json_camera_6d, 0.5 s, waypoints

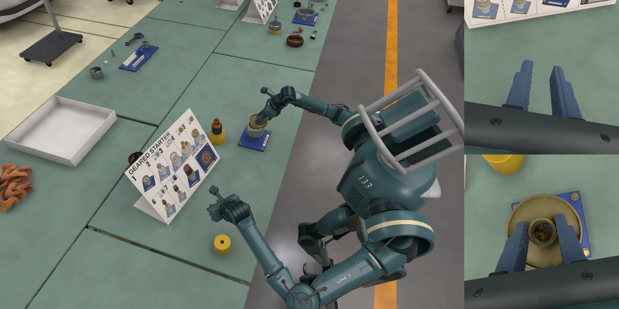R 129 -178 1502, -55 40 73, 30 -73 62, 31. L -61 185 1148, -38 3 93, 83 -43 35, 21. Base. Camera 1171, 0 -66 -75
{"right": {"position": [0.129, -0.178, 1.502], "rotation": [-0.778, -0.562, -0.281, 0.302, -0.726, 0.618], "gripper": 0.031}, "left": {"position": [-0.061, 0.185, 1.148], "rotation": [-0.403, -0.904, -0.140, 0.834, -0.426, 0.351], "gripper": 0.021}, "base": [0.000, 0.000, 0.000]}

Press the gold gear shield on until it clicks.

{"right": {"position": [0.115, -0.168, 1.519], "rotation": [-0.776, -0.564, -0.284, 0.302, -0.726, 0.618], "gripper": 0.000}, "left": {"position": [-0.061, 0.185, 1.148], "rotation": [-0.405, -0.904, -0.139, 0.833, -0.427, 0.351], "gripper": 0.021}, "base": [0.000, 0.000, 0.000]}
